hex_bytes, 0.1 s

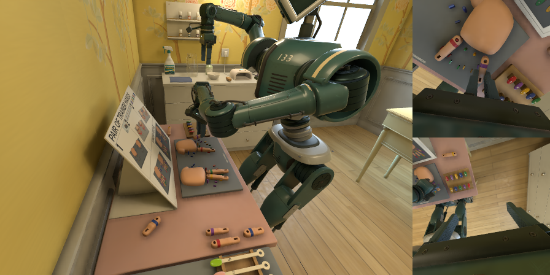R 5 155 1051, 0 100 0, -22 0 98, 110. L -5 438 788, 1 100 0, -64 1 77, 14. Base. Camera 488, 2 50 87, 100 -4 0

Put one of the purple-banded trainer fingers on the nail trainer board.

8008008008008008000007FC7FC834800800800FFF800800800
